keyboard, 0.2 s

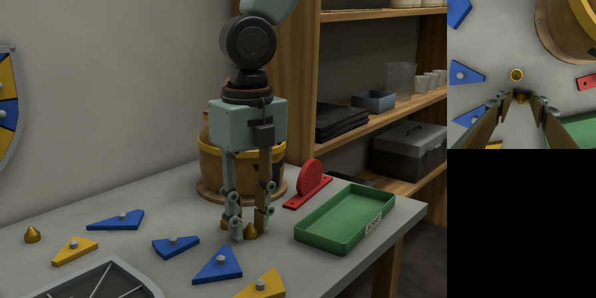R 38 392 727, 0 100 0, 87 0 50, 44. Camera 420, -1 32 95, 100 3 0

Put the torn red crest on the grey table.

> r5
